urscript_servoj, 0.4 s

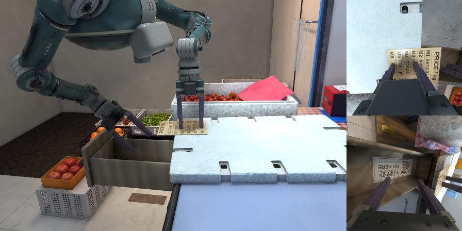R joints -46 1 -59 84 86 58 7, 62 13 844, 71 3 -71, 71 2 71, 77. L joints 66 16 -102 107 60 -75 19, 239 2 917, 2 -9 -100, -98 -20 0, 52. Torso joints 676. Camera 375 -784 1237, -22 91 -34, 97 22 -5
servoj([-0.7946, 0.0135, -1.0378, 1.4715, 1.5002, 1.0128, 0.1195]) # right
rq_move(10) # right
servoj([1.1530, 0.2734, -1.7879, 1.8665, 1.0510, -1.3049, 0.3245]) # left
rq_move(91) # left
set_torso([0.676])

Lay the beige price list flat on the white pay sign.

servoj([-0.6970, 0.0808, -1.1408, 1.3042, 1.2195, 1.1613, 0.4329]) # right
rq_move(114) # right
servoj([1.1436, 0.2742, -1.7961, 1.8621, 1.0481, -1.3000, 0.3234]) # left
rq_move(90) # left
